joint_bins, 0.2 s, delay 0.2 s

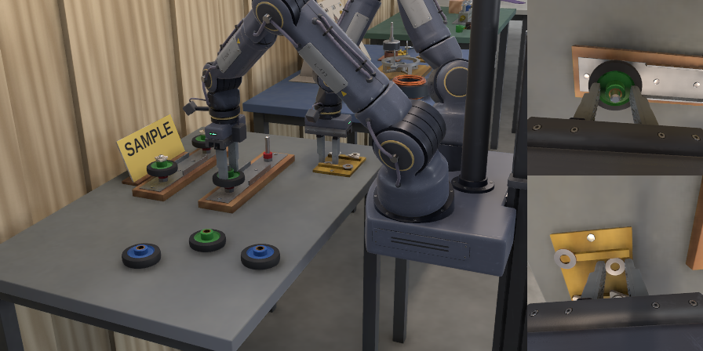R joints -21 34 -13 125 -27 28 -55, 358 -148 20, 0 0 -100, 100 0 0, 26. L joints -8 42 6 92 -29 54 32, 501 123 74, 0 -1 -100, 0 -100 1, 40. Torso joints 530. Base. Camera -241 1398 657, 42 -82 -38, -90 -44 -4

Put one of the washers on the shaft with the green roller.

125 121 130 125 133 139 131 0 127 123 129 127 130 134 126 92 128 128 128 128
